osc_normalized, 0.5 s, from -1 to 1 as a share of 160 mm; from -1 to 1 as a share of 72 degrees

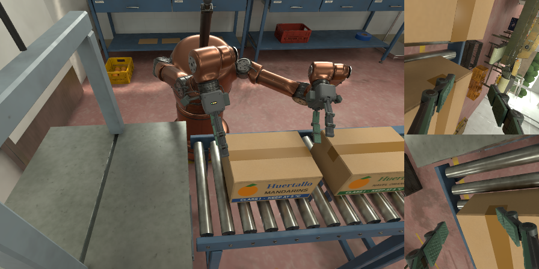R 917 -3 220, 44 20 -88, -89 0 -45, 91. L 875 368 204, 88 -20 -44, 45 0 89, 65. Camera 1382 -111 740, -71 7 -71, 8 100 1

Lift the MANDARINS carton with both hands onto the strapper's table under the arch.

[-0.122, -0.046, -0.181, 0.005, 0.001, 0.000, -0.32, -0.006, 0.006, -0.173, -0.003, 0.001, 0.000, 0.06]
